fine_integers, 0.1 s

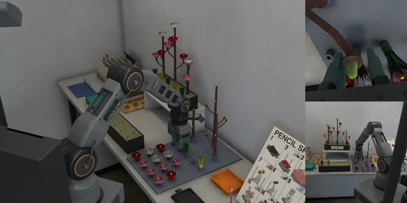R 527 -188 852, 0 -1 -100, -59 -81 1, 36. Camera -777 -683 1816, 79 37 -48, 41 -91 -3
52708,-18778,85194,29787,-9771,3,3596

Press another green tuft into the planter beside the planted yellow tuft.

52707,-18760,85208,29786,-9769,21,0
